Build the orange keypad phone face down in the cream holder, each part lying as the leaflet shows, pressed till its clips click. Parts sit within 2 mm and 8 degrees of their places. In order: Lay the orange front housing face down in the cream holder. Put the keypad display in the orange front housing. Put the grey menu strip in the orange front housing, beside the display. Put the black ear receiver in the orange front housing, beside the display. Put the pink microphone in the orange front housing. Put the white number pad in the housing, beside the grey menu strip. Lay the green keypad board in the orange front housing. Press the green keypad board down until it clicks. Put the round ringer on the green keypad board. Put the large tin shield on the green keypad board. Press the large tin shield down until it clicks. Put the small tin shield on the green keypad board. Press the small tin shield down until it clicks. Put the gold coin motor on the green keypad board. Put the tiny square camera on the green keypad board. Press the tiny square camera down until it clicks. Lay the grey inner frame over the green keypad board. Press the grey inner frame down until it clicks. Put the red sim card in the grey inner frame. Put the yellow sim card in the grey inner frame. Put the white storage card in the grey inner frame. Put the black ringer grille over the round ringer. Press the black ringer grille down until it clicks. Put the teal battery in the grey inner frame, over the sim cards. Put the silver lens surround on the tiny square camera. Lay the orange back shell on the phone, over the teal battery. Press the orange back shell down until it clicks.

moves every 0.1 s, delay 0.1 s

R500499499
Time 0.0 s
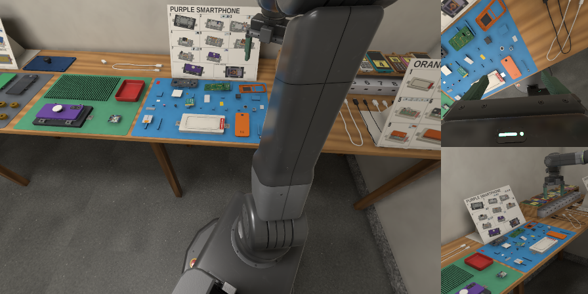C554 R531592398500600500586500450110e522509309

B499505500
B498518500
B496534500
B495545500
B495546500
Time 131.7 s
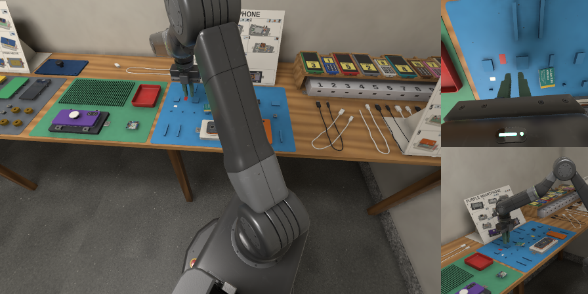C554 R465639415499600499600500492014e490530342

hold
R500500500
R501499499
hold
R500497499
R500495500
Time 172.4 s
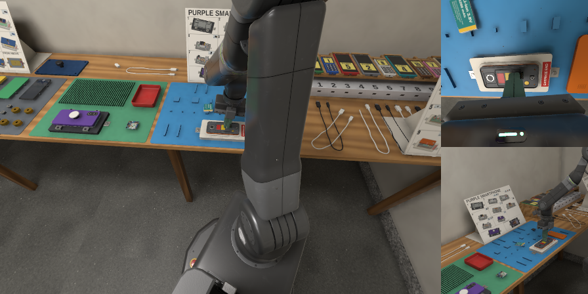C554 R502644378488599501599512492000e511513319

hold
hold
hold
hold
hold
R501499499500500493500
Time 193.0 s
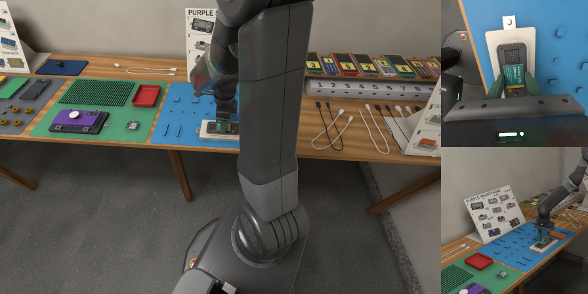C554 R499644377500600501508499600043e507513319

R500493500
R502487500
R511485503
R523486507500500500477
R535488512
R544491516
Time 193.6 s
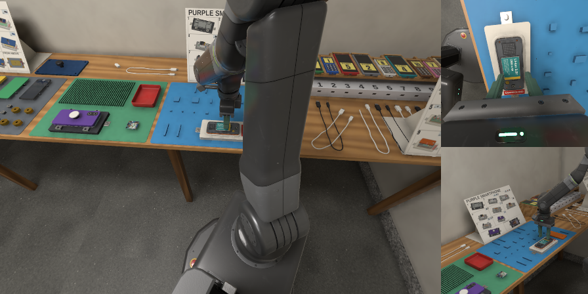C554 R505637379499600501508499600043e513511316

R549494517
R550498517
R549502517
R549505518
R548509518500500499500
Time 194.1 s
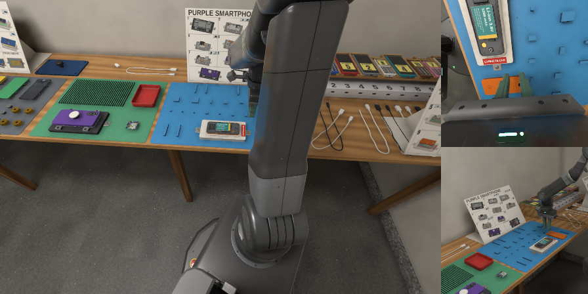C554 R530636389499600501508500600020e521514323

R546513516
R538516513
R528516510500501499500
R517514506
R510510503500500499500
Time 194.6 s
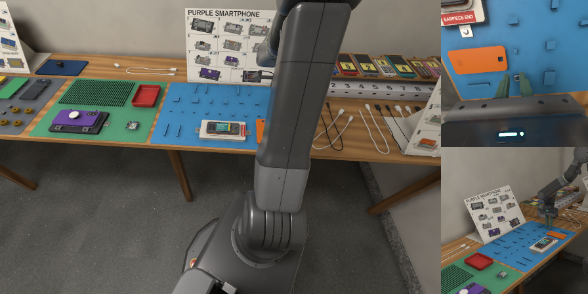C554 R550644396499600500509500600020e529519335

R505506500
R502503499
R500501499
hold
hold
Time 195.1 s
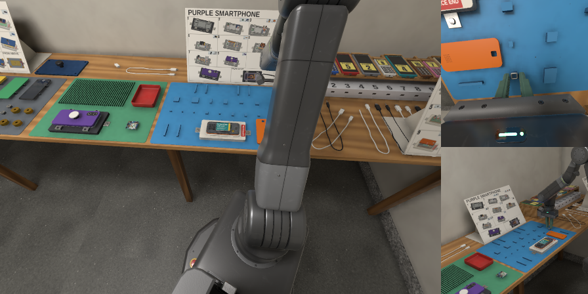C554 R552646397500600500509500600020e529520337

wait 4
R499499498
hold
R500499499
hold
hold
R500502499
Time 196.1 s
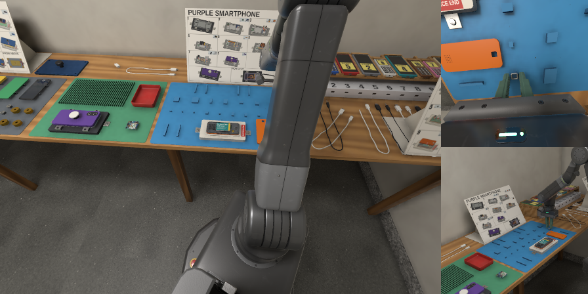C554 R552646396500600500509500600020e529520337

R500505499
R500505499
hold
hold
R500499499500500500494
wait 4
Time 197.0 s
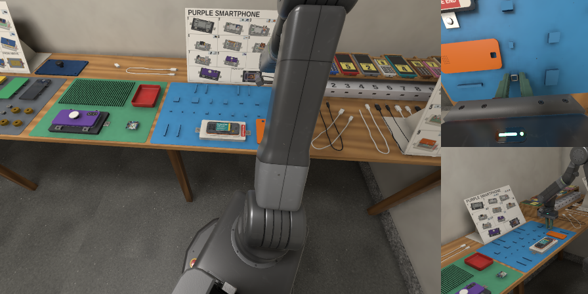C554 R552648396500600500509500600020e529521338

hold
hold
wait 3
R500493499
R498486498
R490483494
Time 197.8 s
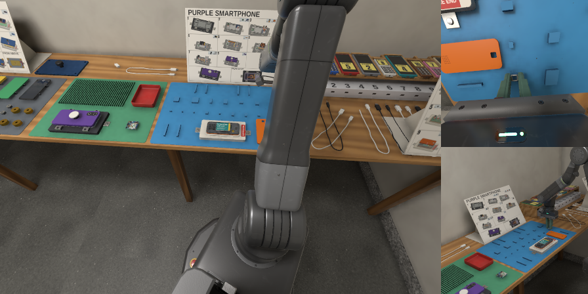C554 R552646396500600500509500600015e529520336

R480485489
R469487483
R461489479
R456493477
R455496477
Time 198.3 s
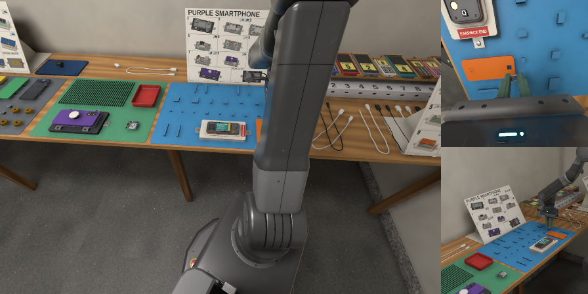C554 R537639389500600500509500600015e521514325

R455499477500499501500
R457502477
R464505480
R472506485
R481506490
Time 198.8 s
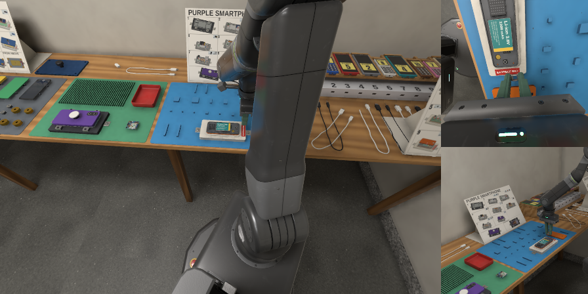C554 R515640378500600500508500600015e514512317

R488505494
R494504496
R497502498
hold
hold
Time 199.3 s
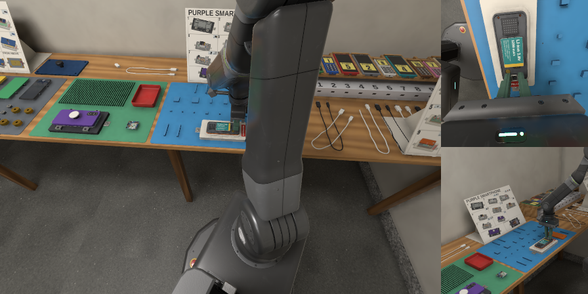C554 R510643376500600500508500600015e512512318

hold
hold
hold
R501500500
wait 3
R501501499501501500500
R501502499
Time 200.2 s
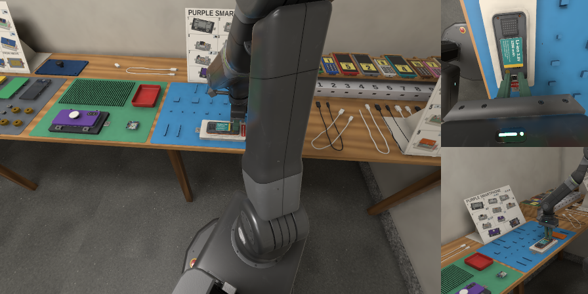C554 R510643376500600500508500600015e512512318

R500503499500501500500
hold
hold
R501500499
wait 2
R500500500500500500503
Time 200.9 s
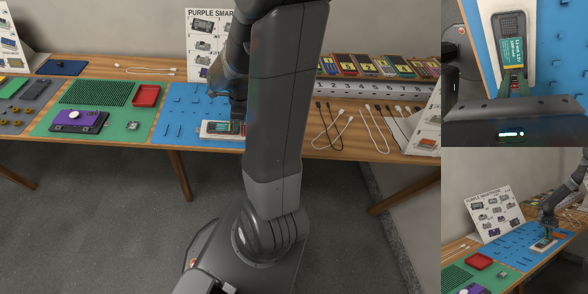C554 R510644376500600500509500600015e512512319

hold
hold
hold
R501499499
hold
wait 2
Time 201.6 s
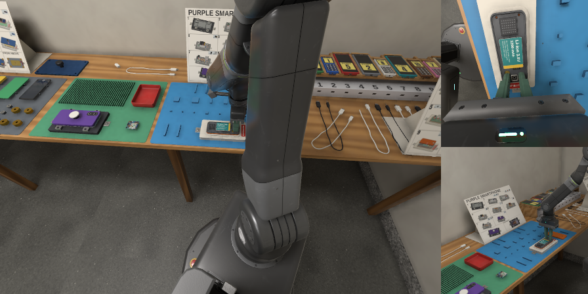C554 R511644376500600500509500600018e512512319

R500494499
R501488499500502500500
R507486500500512500500
R515489500500523499540
R524491500500535499540
R531494500500543499540
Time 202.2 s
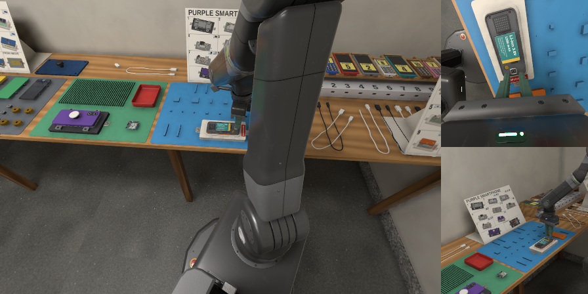C554 R515639376501600500532500595018e515511314

R534499500501546499538
R534503501501546499500
R532508500501547499500
R530512500501546499500
R523515500501539499500
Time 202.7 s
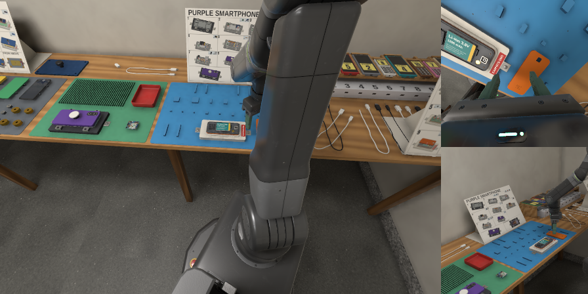C554 R532640376502600500593498537062e521512318

R516514500501531499500
R509512500501522499500
R505508499500514500500
R502505499500507500500
R501502499
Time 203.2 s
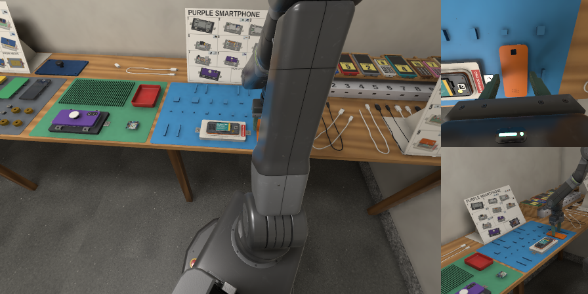C554 R538647376503600500600497493062e522514323

hold
hold
hold
R500504499
R500509499500500501500
R500507500
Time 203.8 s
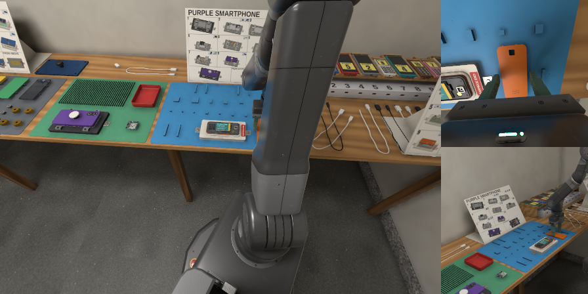C554 R538648376503600500600497492062e522514325

R501503500
R500500499
hold
R500499499500500500491
hold
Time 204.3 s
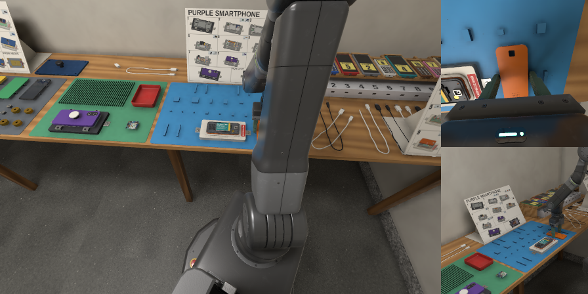C554 R538650376502600500600498492062e522515326

hold
hold
hold
hold
R500494499
R499488499500501500500
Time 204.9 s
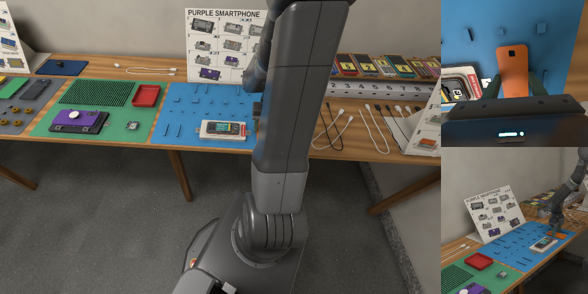C554 R538649376502600500600498492056e522514325

R494485499500509500500
R487485500501519501500
R477485500501529501500
R470486499500536501500
R466489500500538500500
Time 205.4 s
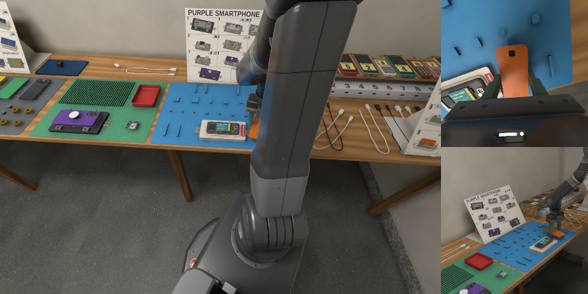C554 R529641376501600500589499454056e519512318

R466493500501539500500
R465496500501539501500
R464497499501539502500
R464499500500539501500
R466501500500538501500
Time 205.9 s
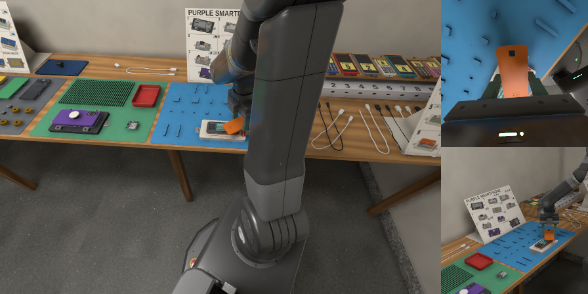C554 R510639377501600500536500407056e513511315

R471504500500533501500
R477504499501526501500
R485504499501518501500
R491504499500512501500
R495503500
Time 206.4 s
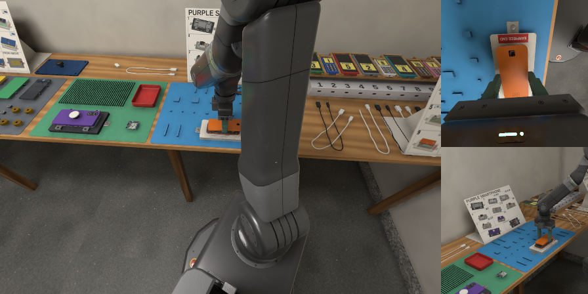C554 R499641377500600500493500400056e508512317

hold
hold
hold
R501502499501501500500
R501505499
R500505499
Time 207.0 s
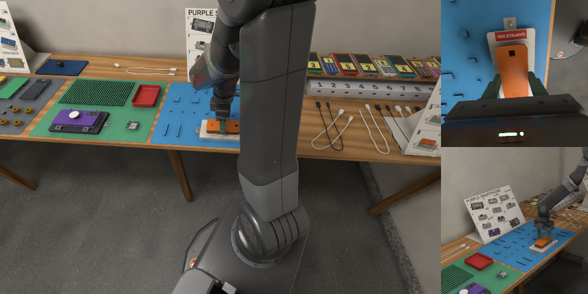C554 R498643377500600501491501400056e508513318

R500503499
hold
R501500499
hold
hold
R501500499500500500505
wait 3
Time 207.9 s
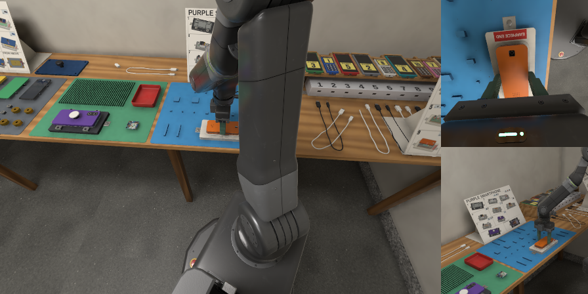C554 R498644377500600501492501400056e507513318

hold
hold
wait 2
R500495500
R500491500
hold
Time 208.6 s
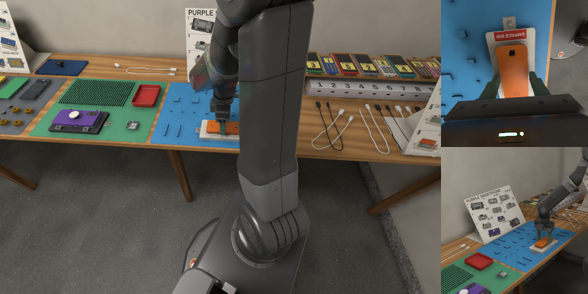C554 R498642377500600501492501400061e508513317

R501497499499500500500
hold
R501499500500500500473
hold
R500500499
hold
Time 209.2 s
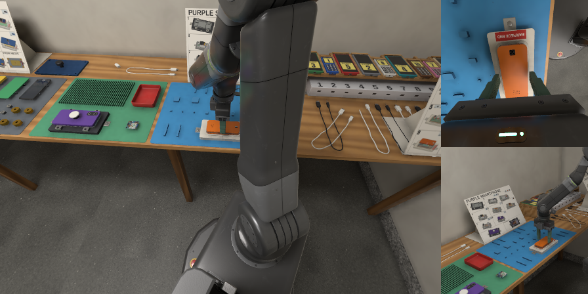C554 R498641377500600500492500400061e508512317

hold
hold
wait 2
R501501500
R501503500
R501505499
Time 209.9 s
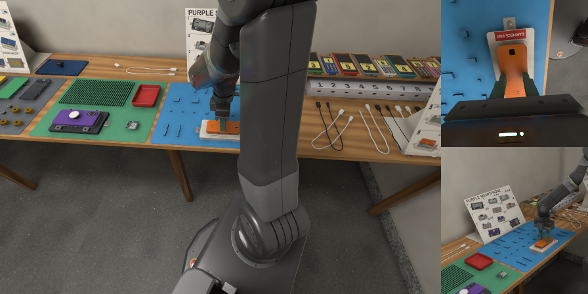C554 R498642377500600500492500400034e508513318

R501507499
R501509499
R501511499
R501511498
hold
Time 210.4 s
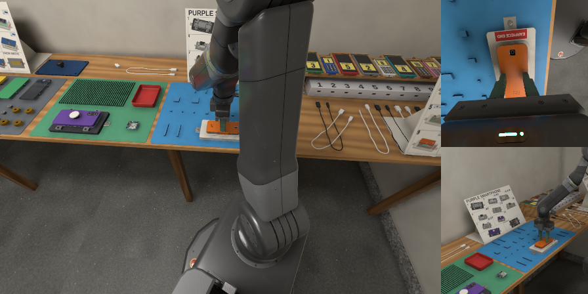C554 R498643378500600501492501400034e507513319

hold
R501503498
R501495498500500500540
R501482498500500500540
R501469499500500500540
R501464499500500500536
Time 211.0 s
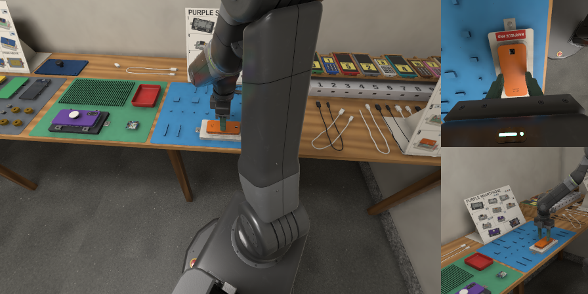C554 R498636377500600500492500400066e510511313

R500466499
R500473500
R500481500
R501490500
R501495499
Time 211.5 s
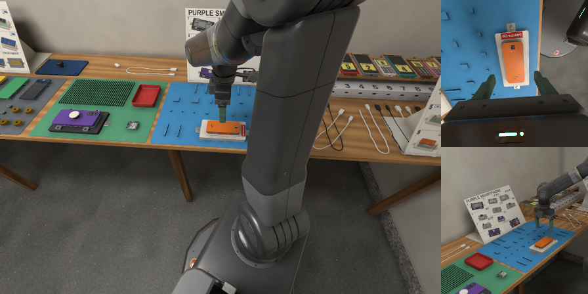C554 R498623377500600500492500400080e514508305

hold
hold
hold
hold
hold
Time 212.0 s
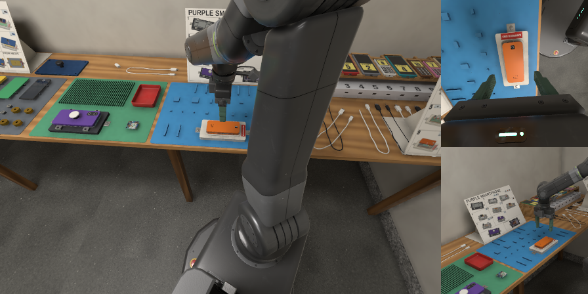C554 R498623377500600500492500400080e514508304

hold
hold
hold
hold
hold
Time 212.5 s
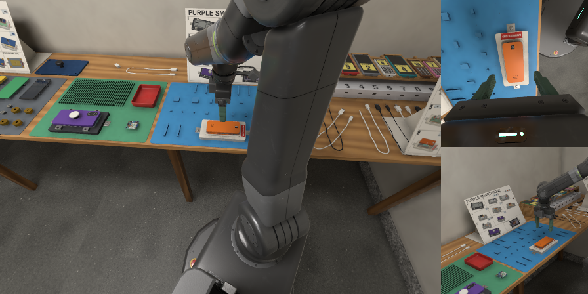C554 R498623377500600500492500400080e514508304

done
